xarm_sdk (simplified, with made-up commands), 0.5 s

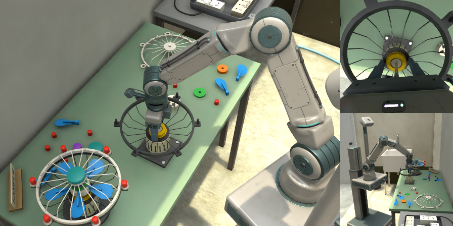R 473 253 119, 0 0 -100, 65 -76 0, 68. Base. Camera -213 714 1199, 51 -38 -77, -60 -80 0
arm.set_servo_cartesian([472.7, 253.4, 118.7, 179.9, -0.1, 40.6])
arm.set_gripper_position(524)
base.move(0.0, 0.0, 0.0)

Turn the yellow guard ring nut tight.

arm.set_servo_cartesian([472.9, 253.4, 118.5, 179.9, -0.1, 40.7])
arm.set_gripper_position(432)
